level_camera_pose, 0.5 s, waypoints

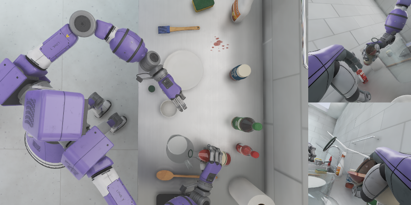R 215 987 -169, 5 58 81, 45 -74 50, 16, tips 15 27 122, 21 63 122, 4 54 123, -12 61 119. L 87 995 25, 45 71 -55, -44 71 55, 58, tips 15 -11 124, 23 -83 125, 6 -83 125, -10 -40 66. Camera 2036, -2 100 3, 100 2 0
R554747208505558581545426550016t500500500i500500500m500500500r500500500 L522749256545571445456571555058t500500500i500500500m500500500r500500500

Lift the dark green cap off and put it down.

R556746207513559580533422553001t503528491i499489497m501496499r500495498 Lt500500501m500501500
